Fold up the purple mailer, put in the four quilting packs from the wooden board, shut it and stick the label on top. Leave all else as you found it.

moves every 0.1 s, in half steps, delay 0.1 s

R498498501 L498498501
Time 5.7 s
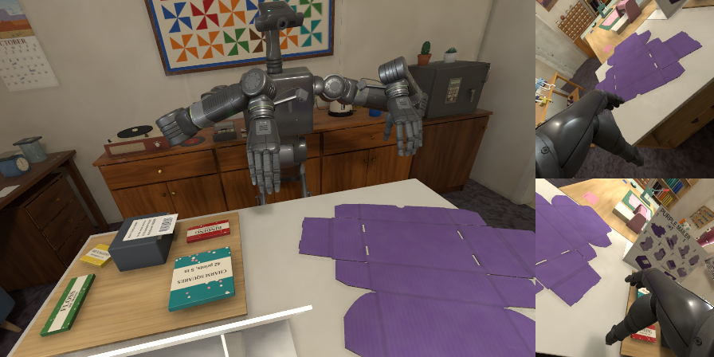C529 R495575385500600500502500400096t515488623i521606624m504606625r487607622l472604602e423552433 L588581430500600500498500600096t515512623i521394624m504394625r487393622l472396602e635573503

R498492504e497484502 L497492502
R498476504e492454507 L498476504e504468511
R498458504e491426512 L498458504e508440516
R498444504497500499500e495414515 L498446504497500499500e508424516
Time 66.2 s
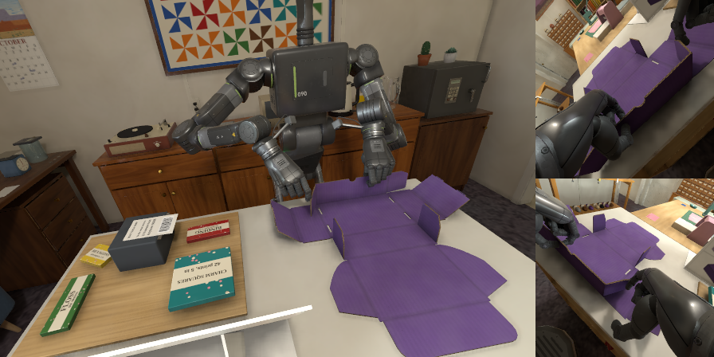C529 R515601401525595519548505412042t514508619i515585619m507544574r490540566l479539559e425570454 L565604410500600499506501600000t518465606i519450607m507455563r490457556l478458551e611599483

R552504494t501510498i501491499m500500498r500500498l500500498 Lt501482490i504518486
R552506501t502519497i502482497m500500497r500500497
R552508508t502519496i502481495m500500497r500500497l500500497e537514480
R546508514t502518495i502483495m500500497r500500497e530512484
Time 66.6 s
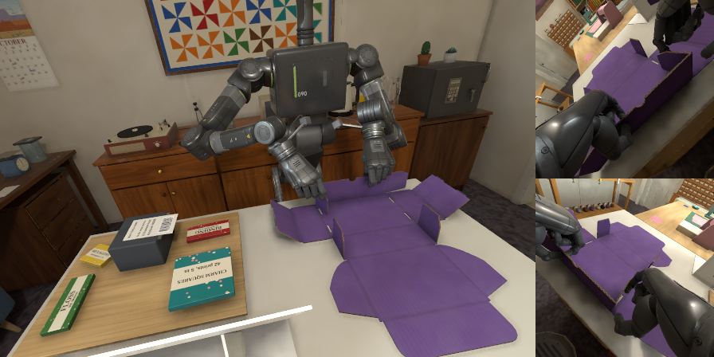C529 R525602401525595519547505412016t516525616i516569616m507544571r490540563l479539557e434574449 L565604410500600499506501600000t518465606i519450607m507455563r490457556l478458551e611599483

R540506516t501509497i501492497m500500497r500500497l501501498
R538504517t504510497m500500497r500500497l501501498
R532500514t502504499i500502501l500500498
R522498513t500501499i500503500m500500501r500501500l501500500
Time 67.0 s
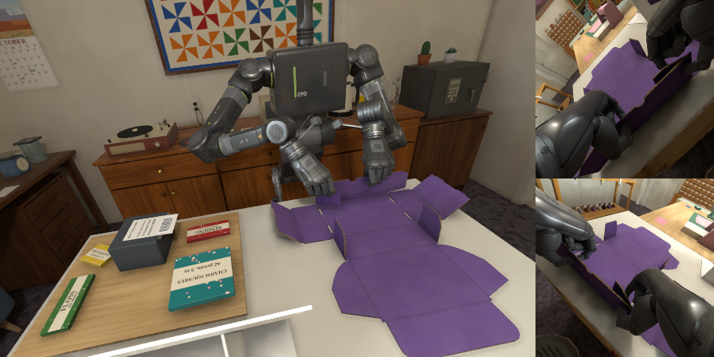C529 R532603404525595519547505412007t516531614i517562614m507544567r490540560l479540554e438576447 L565604410500600499506501600000t518465606i519450607m507455563r490457556l478458551e611599483

R516498511t501503495i501499496m500500504r500500502l500500502
R510500508t502501493i501499494m500500506r500501505l500500502
R506500506t501503494i501492495m500500505r500500505l500499505
R504500502500504500500t500504497i500496498
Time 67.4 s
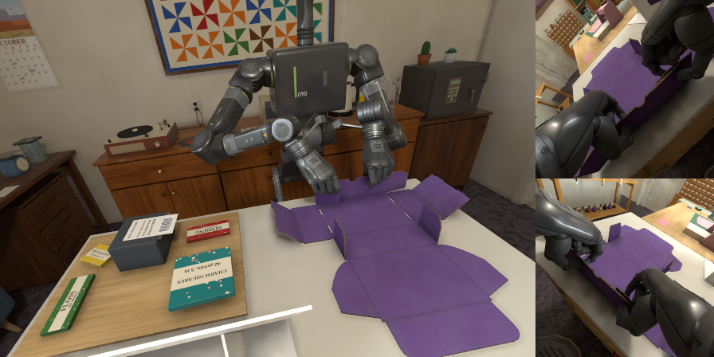C529 R534603406525595519547505412005t517533608i518562609m507544572r490540564l479540556e439577447 L565604410500600499506501600000t518465606i519450607m507455563r490457556l478458551e611599483

R504502500500506500500t500503499i500499499
R504502500500506500500t501500499i501496498
R506500499500506500500t501507495i502489494m500500498r500500498l500500498
R506500499500506500500t501509495i502488494m500500497r500500497
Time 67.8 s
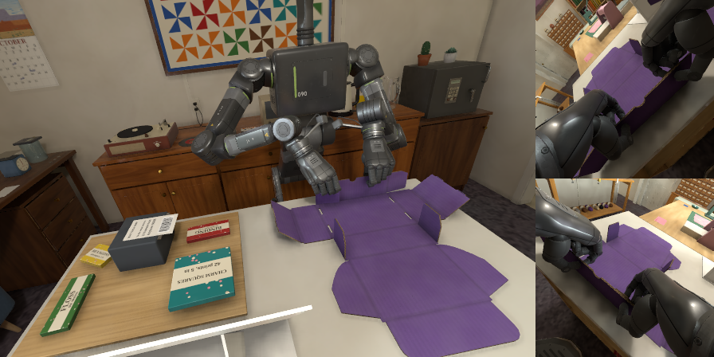C529 R535603406526595518544505410001t517534606i518558608m507544574r490540566l479539559e440578447 L565604410500600499506501600000t518465606i519450607m507455563r490457556l478458551e611599483

R506502499500506500500t501511494i502488493m500500497l501500497
R505506501t502513493i503487492m500500497r500500497 L499512503
R504510502t502514492i503486492m500500497r500500497l501501497
R504510502t502516491i503485491m500500497r500500497
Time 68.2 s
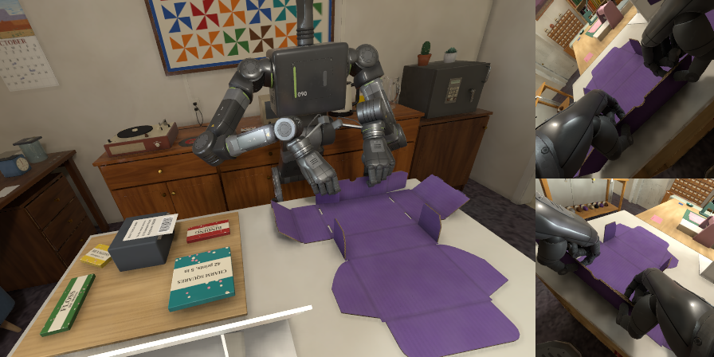C529 R535604405527595516541504409001t518534605i519557607m507544570r491540562l479540556e441578447 L565604410500600499506501600000t518465606i519450607m507455563r490457556l478458551e611599483

Rt502517490i503484490m500500497r500500497l500500498
Rm500500497r500500497l500500498
Ri503484490m500500497l500500498
hold
R504510502m500500497r499501499l500501498 L499508503
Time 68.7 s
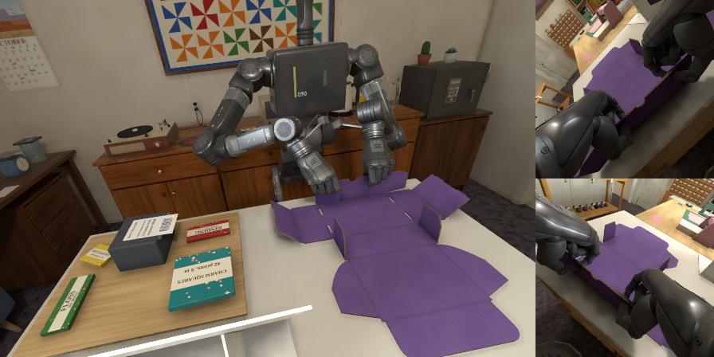C529 R535604405527595516541504409001t518534605i519557607m507544566r491540558l479540553e441579447 L565604410500600499506501600000t518465606i519450607m507455563r490457556l478458551e611599483

R498510501 L501504502
L501500502t500491495i502510493
Rm500501499r500501499l500501499 Lt500500499i500501500
Lt500501500i500499500
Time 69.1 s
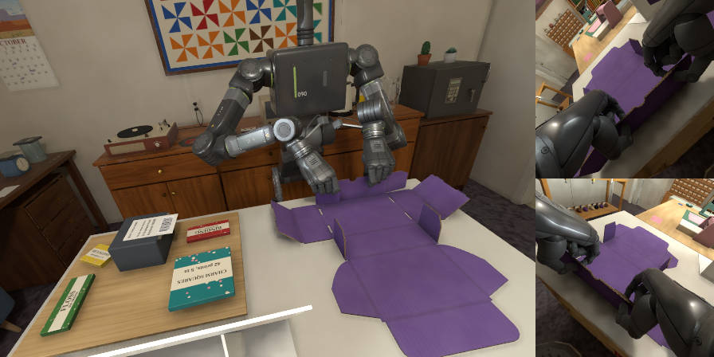C529 R535604405527595516541504409001t519535605i519557607m507544563r490541557l479541551e440579448 L565604410500600500506500600000t518465606i520450607m507455563r490457556l478458551e611599483

L501500502500500500500t500502500i500498500
Rr500502499 L501500502t500503500i500498500
Lt500503500i499497500
Lt499508500i498487500m500501504r500502503l500501501
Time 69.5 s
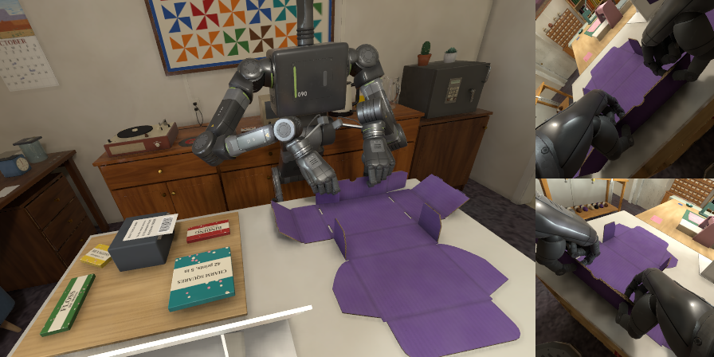C529 R535604405527595516541504409001t519535605i519557607m507545562r490542556l478542551e440578448 L565604410500600500506500600001t518467606i519448607m507455563r490457556l478458551e611599483

Lt499506500i498487500m500502506r500501503l501502505
Lt500502500i499492500m500503507r500502506l500501504
Lt500498500m499500509r500501504l500501502
Lm499499509l500500502
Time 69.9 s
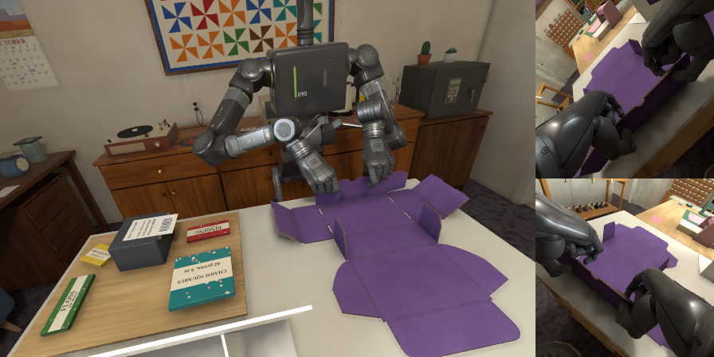C529 R535604405527595516541504409001t519535605i519557607m507545562r490543556l478542550e440578448 L565603410500600500506500600012t517473606i518435607m507458566r490459561l478460555e611599483

Lm499499510r500500502
L504488502t499506501i499493500m500499508r500500502
L508450502t499507501m500499502r500500502l500500502
R499508503501500502500 L526436517501502506500t500504500i500496500m500500499r500500502
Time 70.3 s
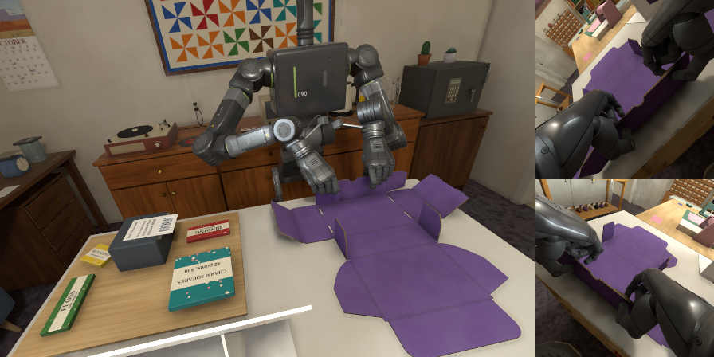C529 R535604405527595516541504409001t519535605i519557607m507545562r490543556l478542550e440579448 L565602410500600500506500600016t517475606i517431608m506456577r490459564l478460557e611598481

R499508503501502502500 L555452544506508517500t499506500i499494500
R500508504501506502500 L578474567508512525500t498511506i498489506m500500498r500501501l501500501
R500508504502506503500 L586482577509512530500t498514512i498485514
R500508504501506502500 L584484578509512530500t499511512m500500499r500500501e584494585
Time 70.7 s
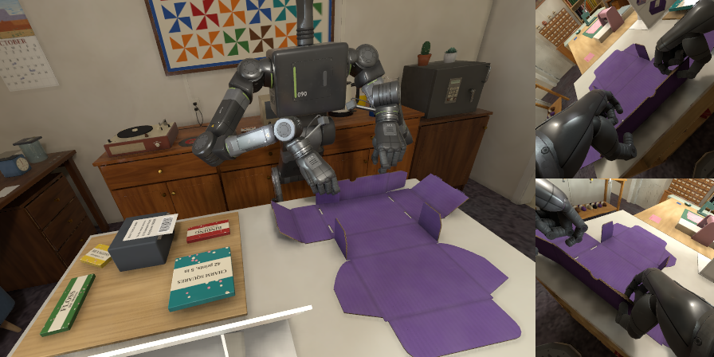C529 R535604405527595516538504408001t519535605i519557607m507546562r490543556l478542550e441579448 L574594418490599503510498599028t516483608i516423610m506456575r490459565l478460559e617598486

R499508503501506502500 L584486578510512529500i500495506l500501501e587486590
L564512560509510523500e555494591
L530558531t499500501e509514585
L503574510t500500501
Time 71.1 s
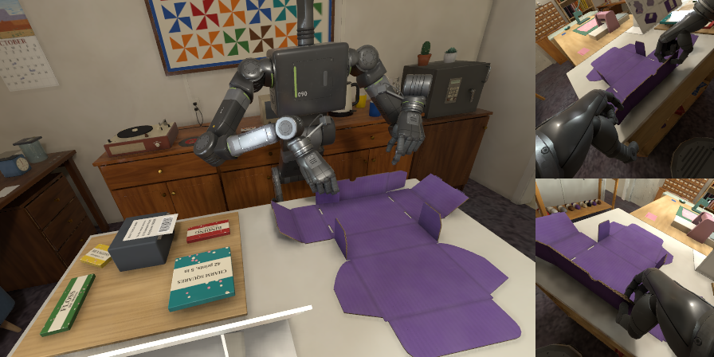C529 R535604405527595515534505406001t518535605i519557607m507546562r490543556l478542550e441579448 L590593433471595510519495598044t515493620i515412622m506456574r490460566l479461560e631598508

L496546500t500501500
hold
L501500497t500501500
hold
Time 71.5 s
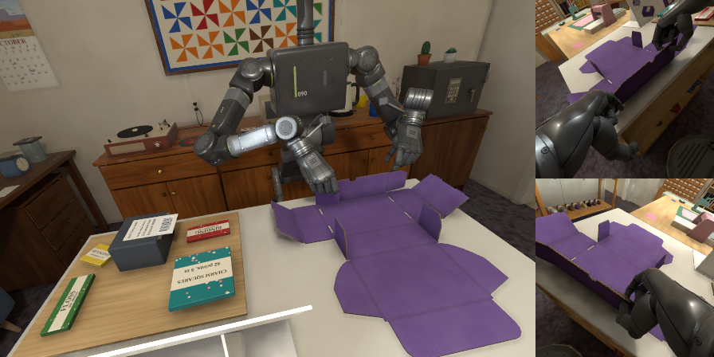C529 R535604405527595515535505406001t519535605i519557607m507546562r490543556l478542550e441579448 L590602434471595511520494598045t515494621i515412622m506456574r490460566l479461560e630600512

hold
hold
L500498500
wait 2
L500498500
hold
Rt500516491
L502498496
L514498485
L527498472500498500500
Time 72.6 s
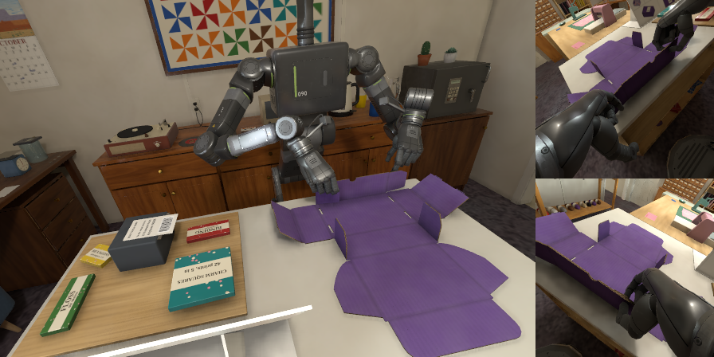C529 R535604405527595515534505406001t518535605i519557607m507546562r490543556l478542550e441579448 L591601433471595511520494598045t515494621i515412622m506456574r490460566l479461560e630599511

L530498461
L521496454
L508496451
L498496450
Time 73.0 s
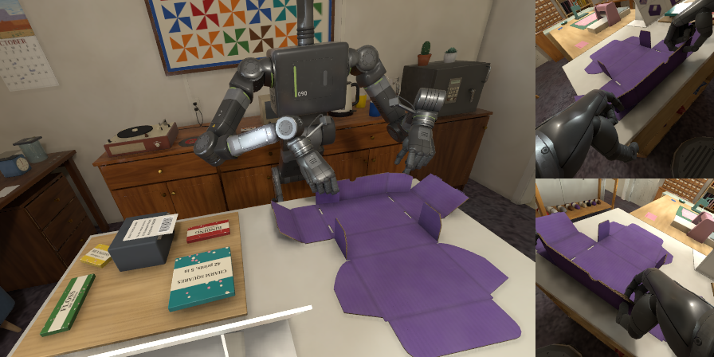C529 R535604405527595515534505406001t518535605i519557607m507546562r490543556l478542550e441579448 L595601424471595511519494598045t515494621i515413622m506456574r490460566l479461560e631597505

L490496452i500499500
L482496455t500499498i500500498
L472498458t499499498
L464502463t500497496i500501496
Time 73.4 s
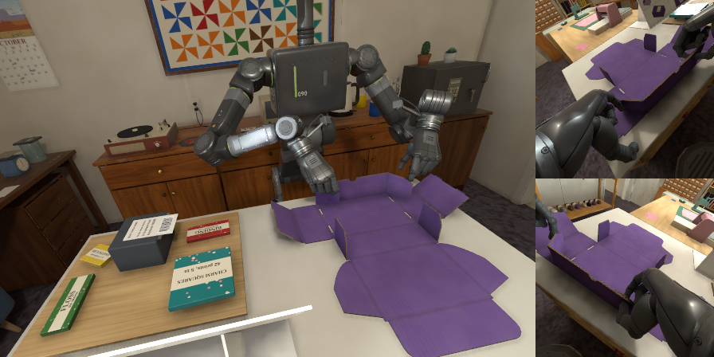C529 R535604405527595515534505406001t518535605i519557607m507546562r490543556l478542550e441579448 L592601415471595511519494598043t514494619i515414620m506456574r490460566l479461560e629596496

L456504470t500497499i500502500
L450504479t501493499i501506500m500500498r500500498l500499498
L450506486t501489499i501510499m500500497r500500497l501500497
L449508493t501491498i501509498m500500497r500500497l501499497
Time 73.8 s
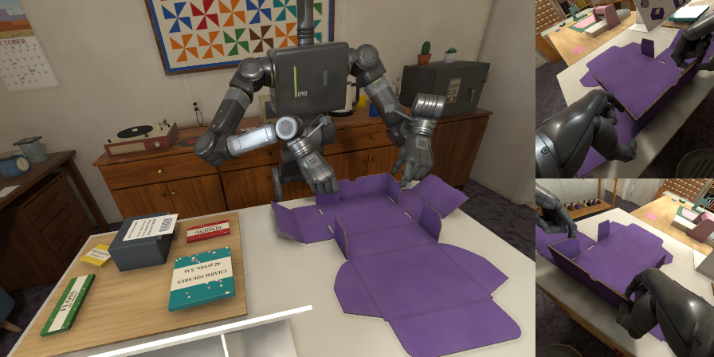C529 R535604405527595515534505406001t518535605i519557607m507546562r490543556l478542550e441579448 L582602410471595511519494598032t515486618i515421619m506456573r490460564l479461558e623597490

L454506497t501492498i501508498m500500497r500500497l501499497
L457506503t500498500i500502500m500500497r500500497
L465502505t500498500i500502500m500500497r500500497l500500498
L472500508t500501500i500498500m500500497r500500497l500500498
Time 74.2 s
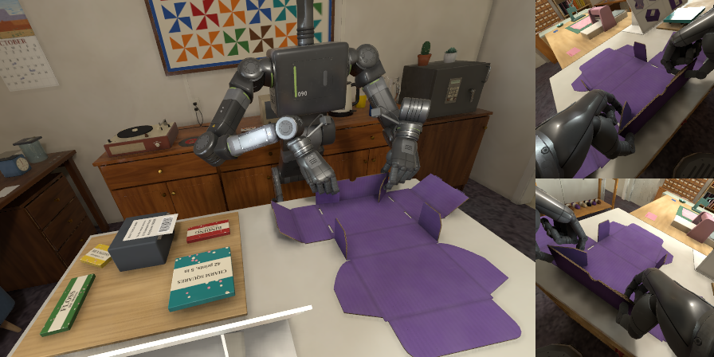C529 R535604405527595515534505406001t518535605i519557607m507546562r490543556l478542550e441579448 L575603410471595511519494598023t516479616i516427618m506456569r490460561l479460555e620598489

L479498508t500499499i500501499m500500497l500500498
L484500508t500501500i500499500m500500497r500499497l500499498
L490500506t500499500i501502500m500500497l500499498
L493500504500498500500t500501500i500499500m500500497r500499498l500499498
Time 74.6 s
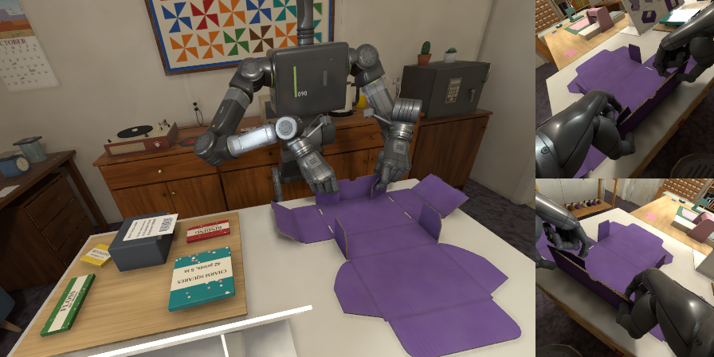C529 R535604405527595515534505406001t518535605i519557607m507546562r490543556l478542550e441579448 L570603412471595511519495598022t516479616i516426617m506456565r490459557l479459552e617599489

L496500500500494500500t500499500i500501500m500499498
L497500499500490500500t500498500i500502500r499499499
L497500499500488500500t501494496i502508494
L497502499500488500500t502488486i503512486r499498499
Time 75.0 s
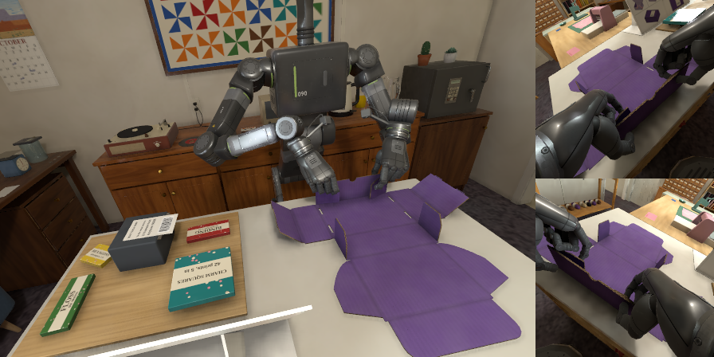C529 R535604405527595515534505406001t518535605i519557607m507546562r490543556l478542550e441579448 L570603411470595509514495599021t516477616i516428617m506455563r490458556l478458551e616600489

L497502499500488500500
L497500499500488500500t501487492i502515493
L499498498500492500500t501488497i501511498
Lt501493500i501505501
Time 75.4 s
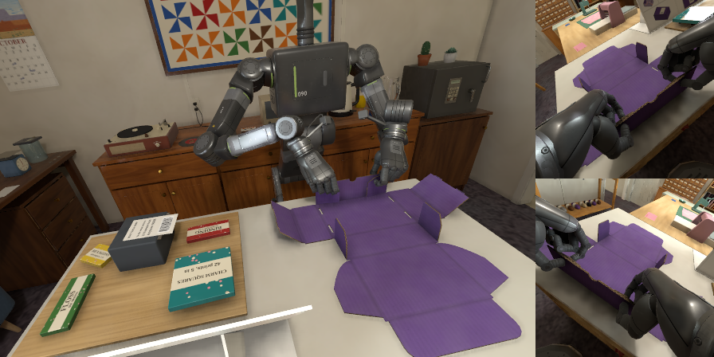C529 R535604405527595515534505406001t518535605i519557607m507546562r490543556l478542550e441579448 L569603411469595507505495600002t517466605i519442606m506455563r490457556l478458551e614601490

Lt502491498i501505499
L499502498500500500500t501491496i501506497
Lt501490495i501507496
L500504500t501491495
L501504502i501507497
Lt501495498i501504499
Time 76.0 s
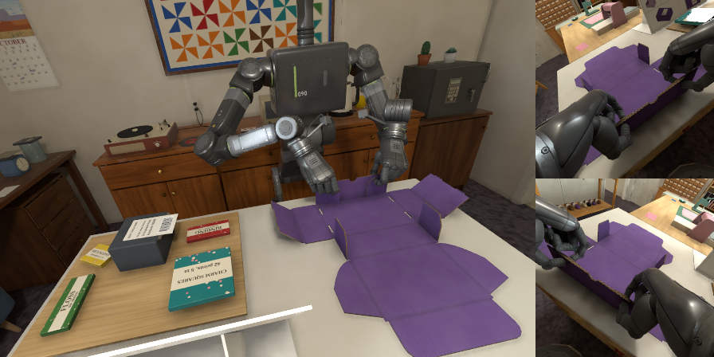C529 R535604405527595515535505406001t518535605i519557607m507546562r490543556l478542550e441579448 L569603411469595506504495600001t517464605i519442606m506455563r490457556l478458551e614601490

Lt500500501i500501500
L501502502t500501500i500499500
Lt500502501i500498500
hold
Lt500501500
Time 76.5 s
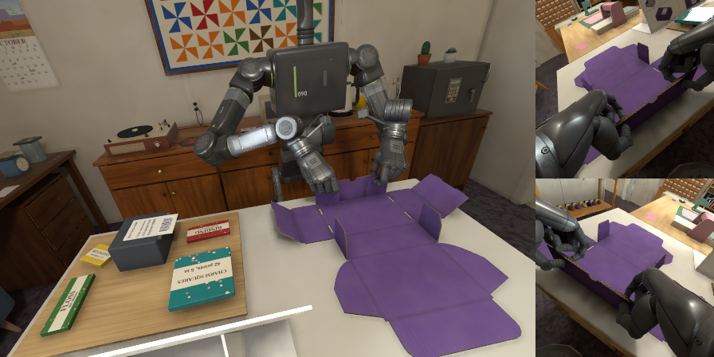C529 R535604405528595515534505406001t518535605i519557607m507546562r490543556l478542550e441579448 L569603411469595506505495600004t517466606i519440607m506455563r490457556l478458551e614601490

L502494499t500504500i499496500m500500501
L501482495t499508500i498489500m500500502r500501502l500501501
L498464489t500504500i499494500m500501506
L499446487t499507500i498491500m500500506r500502506l501502505
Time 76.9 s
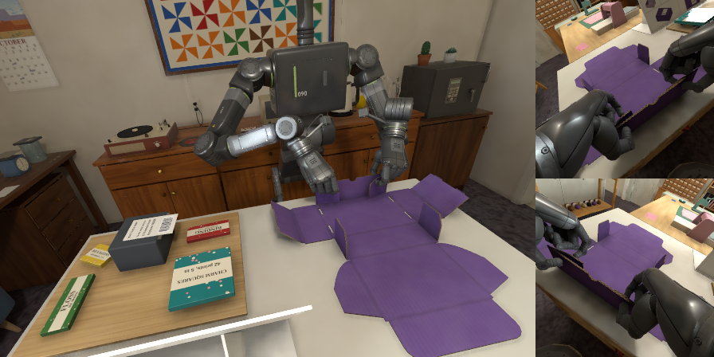C529 R535604405528595515534505406001t518535605i519557607m507546562r490543556l478542550e441579448 L569601411469595507505495600013t517472606i517432607m506455564r490457557l478459551e614600489

L499448487499506498500t500505500i499495500m500500506r500501504l501501504
L496468486496520493500t499510500i499492500m500501505r501503504
L494488483494530490500t498508500m500501504r500502503l500500502e503484475
L492494484492534491500t499505500r500501503
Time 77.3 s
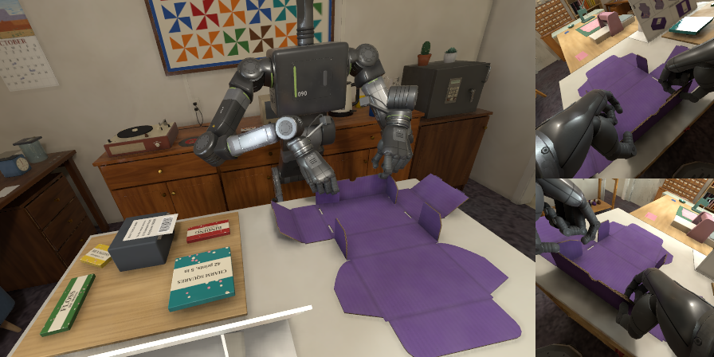C529 R535604405528595515534505406001t518535605i519557607m507546562r490543556l478542550e441579448 L569593407474596508516497599027t516482606i516423607m506457573r490461563l478460556e615595481

L491494482492534491500l500500502
L492494484491534489500r500499502
L492494484491534489500l500500502
L492496484492534491500
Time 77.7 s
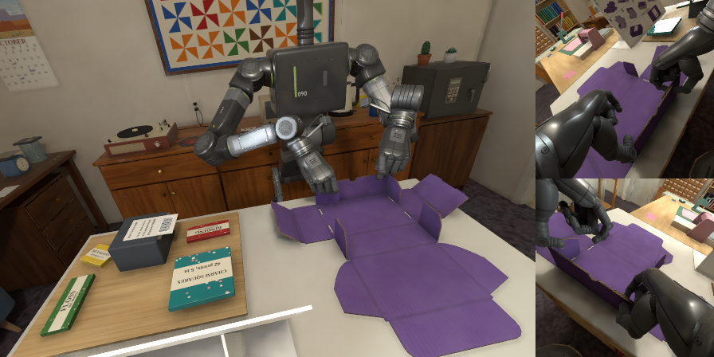C529 R535604405528595515534505406001t518535605i519557607m507546562r490543556l478542550e441579448 L567592404483598507539500592029t516483607i516422607m506457574r490460565l478461558e616592476

L492496484492532491500l501500501
L492494484491532489500
L492494484491534489500
L492494484492534491500
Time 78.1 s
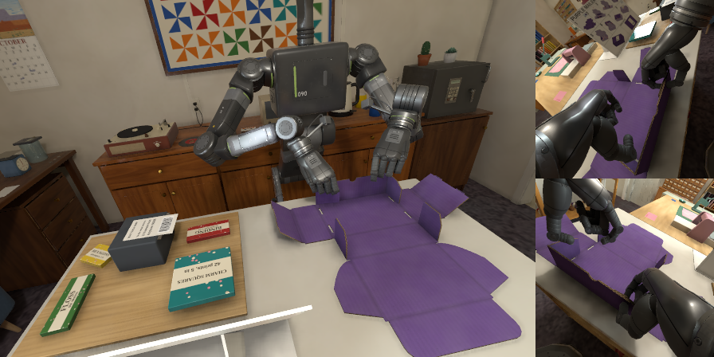C529 R535604405528595515534505406001t518535605i519556607m507546562r490543556l478542550e441579448 L566592400492600504560501580029t516483607i516422607m506457574r490460566l479461559e617588471

L493496485494534490500
L492496486491534489500
L492504486491534489500
L488522488490534492500
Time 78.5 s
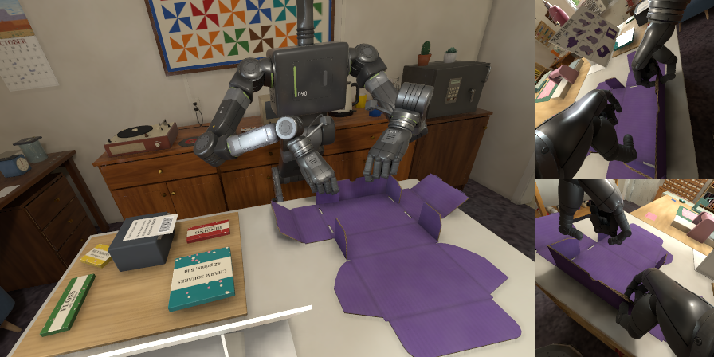C529 R535604405527595515534505406001t518535605i519556607m507546562r490543556l478542550e441579448 L564592397500600500577500563029t516483607i516422607m506457574r490460566l479460559e617583467

L487536489490534495500
L485542490490534495500
L485542490490534495500
L485542490490534495500
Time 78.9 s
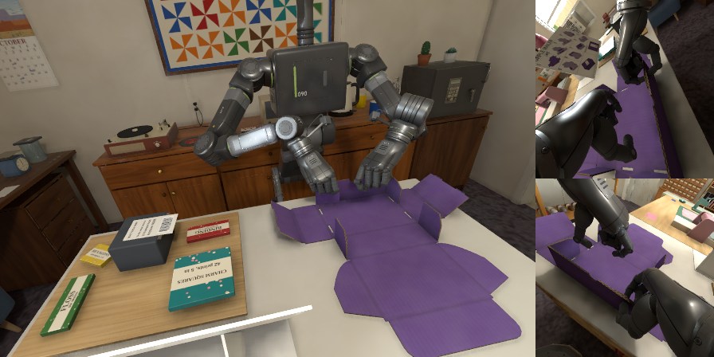C529 R535604405527595515535505406001t518535605i519556607m507546562r490543556l478542550e441579448 L561599394504600492590500543029t516483607i516422607m506457574r490460566l479460559e616583467

L488542491487534494500
L488542491487534494500
L491546494491526496500
L495554496496514498500
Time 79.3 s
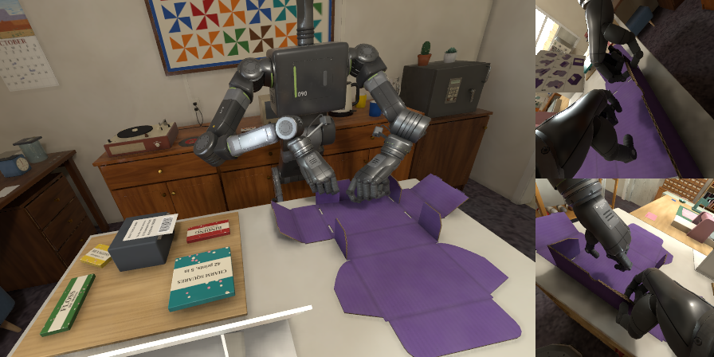C529 R535604405527595515535505406001t518535605i519556607m507546562r490543556l478542550e441579448 L559609392505599484598499522029t516483607i516422607m506457574r490460566l479460559e615584466

Rt499516491i504484489 L500550500
L501532502
L501516502
L501514502i500500501
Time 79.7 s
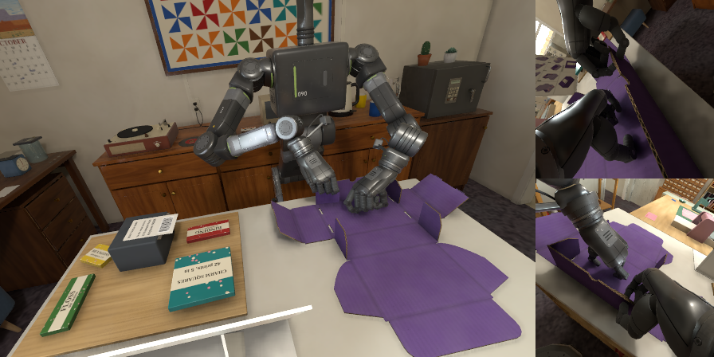C529 R535604405527595515534505406001t518535605i519557607m507546562r490543556l478542550e441579448 L558615392505598483598499520028t516483607i516423606m506457574r490460566l479461559e614586468

L502514503i500499502
L502516503t501501500
Li500499503
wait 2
R498502501 Li499498503
R498498501t499512494i503487492
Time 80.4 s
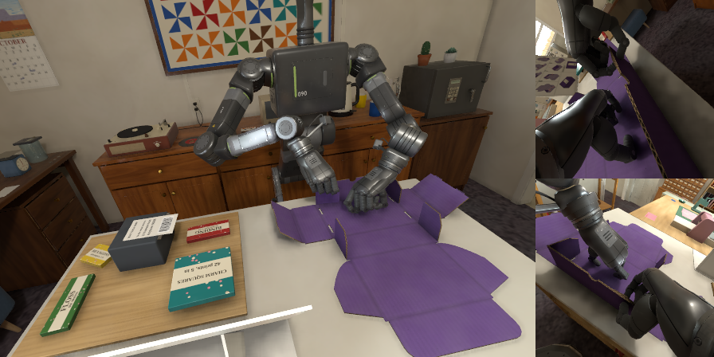C529 R535604405528595515534505406001t518535605i519557607m507546562r490543556l478542550e441579448 L558615392504598482598499520029t516484607i516423606m506457574r490460566l479460559e614586468

Rt500504498i501495498 Lt501501501i499498504
R500498500t500499500i500501500 Li499497504
Rt501498500
Rt501497500i500502499 Lt501501500
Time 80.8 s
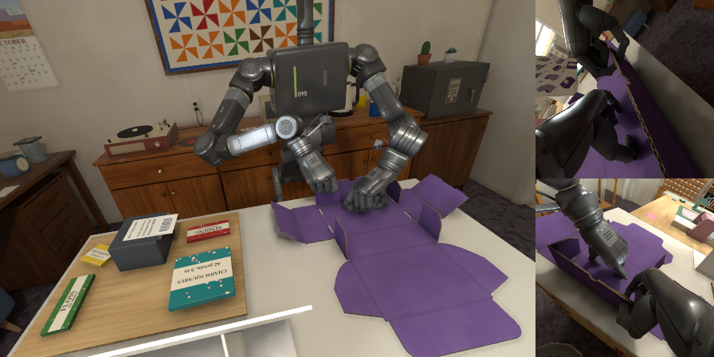C529 R534604405527595515535505406002t518534605i518557608m507545562r490543556l478542550e441579448 L558615392504598482598500520029t516484607i516424607m506457574r490460566l479460559e614586468

Rt500497501i500502500
Rt499495500i499506500m500500502r500499501l500499501 Li499495503
Rt499495500i499507500m500499505r500499502l501497503
Rt499497500i499507500m500499506r500498506l500499504 Li499495504
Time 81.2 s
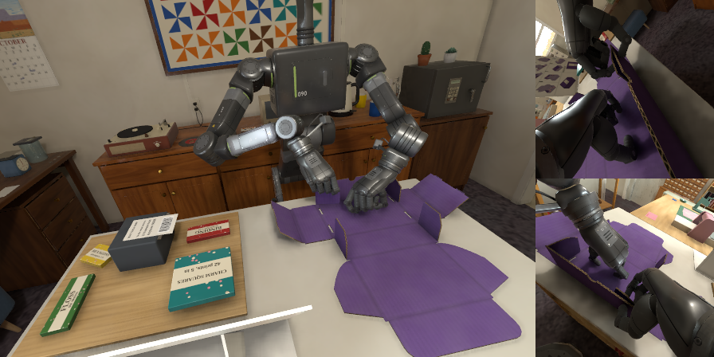C529 R534604405527595515535505406011t518528606i518564607m507545565r490542557l478540552e441579448 L558615392504598482598500520029t516484607i516424607m506457574r490460566l479460559e614586468

Ri500503501r500499504l500499503 Li499494504
R500500500i500500501m499500504r500499507l500499505
Ri500498500m499498507l501499504
R501494497t499496501i499503500m500499507r500499503l501500504 Li499493504
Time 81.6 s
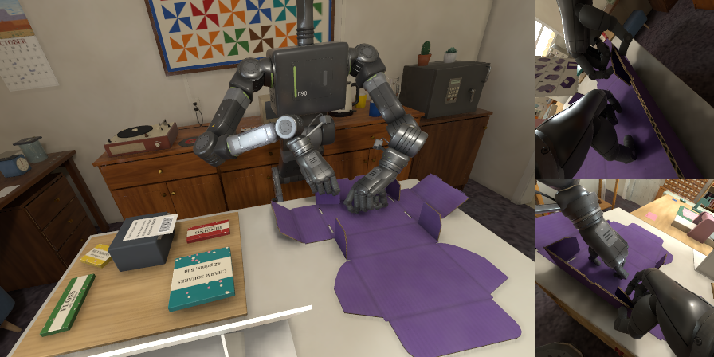C529 R534603405527595515535505406013t518527606i517566608m506544570r490541564l478539557e441579448 L558615392504598482598500520029t516484607i516424607m506457574r490460566l479460559e614586468

R498464492t498492501i499507500m500500507r500500501
R494434483500498500500t499495501i500502500
R492440472495488503500t500499500i500500499m500500501 Li498492504
R490468464491474505500t501502499m500500498 Lt501501500
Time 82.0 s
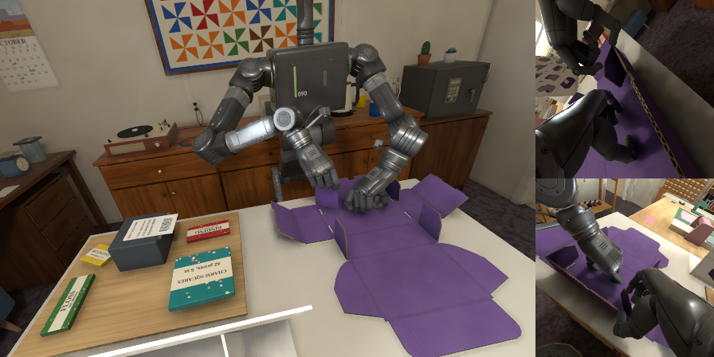C529 R533594402526595515538504407021t516521607i517570608m506543577r490540566l479539560e442575444 L558615392503598482598500520029t516484607i516423607m506457574r490460566l479460559e614586468

R490490464491466508500t501503499
R489492462491464508500m500500498
R491492461490466506500t500501500 Li498492504
R491492461488466507500m500500499
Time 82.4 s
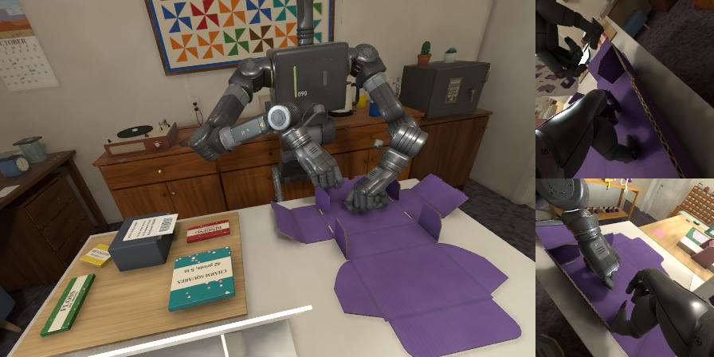C529 R531592395517598514559501419018t517524606i517570607m506543575r490540566l479539560e441570441 L558615392503598482598500520029t516484607i516423607m506457574r490460566l479460559e614586468

R490492464488466507500 Li498491504
R490492464488464507500
R489492462490464506500
R489492462488466507500
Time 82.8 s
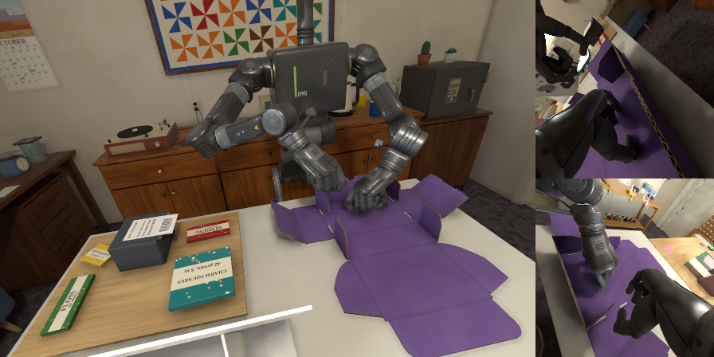C529 R528591387509599509577499436018t517524606i517570607m506543574r490540566l479539560e442566438 L558615392503598482598500520029t516484607i516423607m506457574r490460566l479460559e614586468

R490492464488466507500
R490492464489466509500 Li498491504
R488492465491466508500
R490494464488464507500t500503500i500498501 Lt501500500i499490505
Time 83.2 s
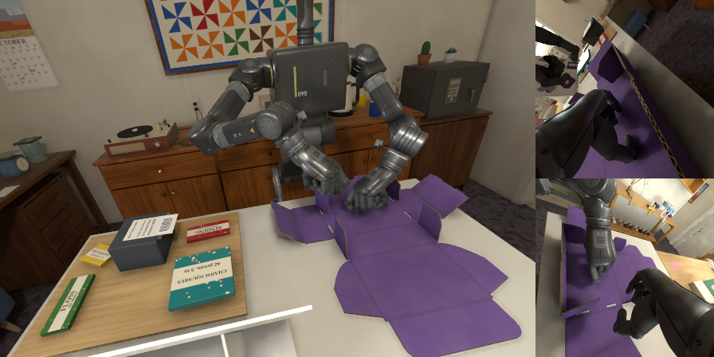C529 R526589380502600503590499456018t517524606i517570607m506543574r490540566l479539560e445562434 L558615392503598482598500520029t516484607i516423607m506457574r490460566l479461559e614586468

R501500460487464506500t500504499i500497499m500500499l500500499 Li498490505
R514506454486466504500t500502500i500498500m500500499l500500501
R519512451485466502500t501503499i501496499l500500499
R521512450485466502500t501508497i502491497m500500497r500500497l500500498 L501518502
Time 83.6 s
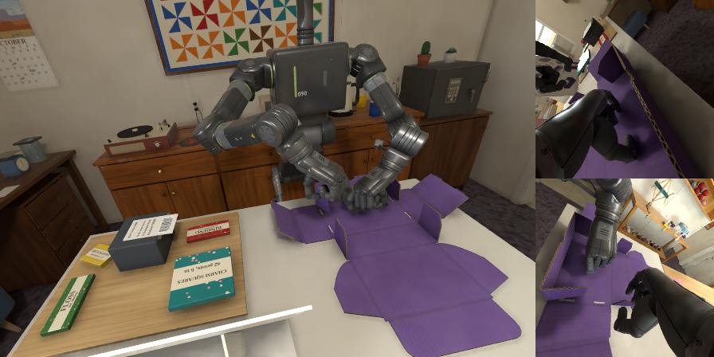C529 R527591371500600494598499480013t517527606i517567607m506543573r490540566l479539560e452560430 L558615392503598482598500520029t517484607i516422607m506457574r490460566l479460559e614586468

R519512451485466502500t500499500i500501500m500500501r500500501l501500500 Lt499501500
R520510453484466500500i499504502r500500501l500500501
R519512451484466500500 Li498490504
R519510454485468502500t500498501
